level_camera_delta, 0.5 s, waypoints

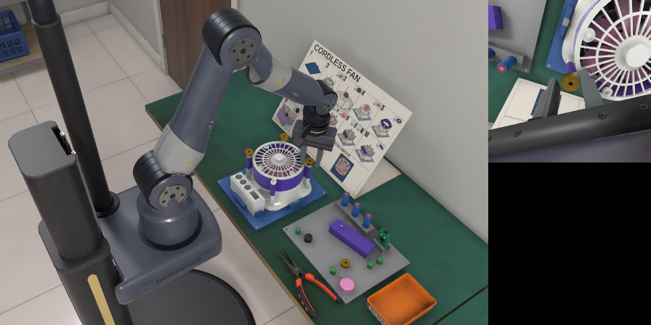R 191 1003 984, 0 100 0, -94 0 33, 31. Base. Camera 1128, 0 72 70, 100 -1 0

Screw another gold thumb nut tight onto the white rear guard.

R500500500501372500500 B500499500
